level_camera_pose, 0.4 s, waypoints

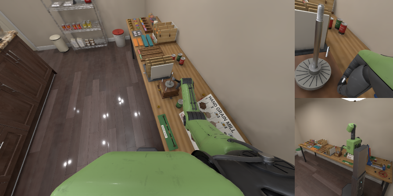R 268 695 552, -20 97 10, 56 3 83, 2, tips 15 35 124, 15 61 125, 7 45 65, -10 43 57. Base. Head 0 58. Camera 804, 0 85 53, 100 0 0
R567674388480597510556503583002t500500500i500500500m500500500r500500500 B500500500 E500500

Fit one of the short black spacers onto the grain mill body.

R567675388480597510555503583000t501508497i502487496m500500498r500501499
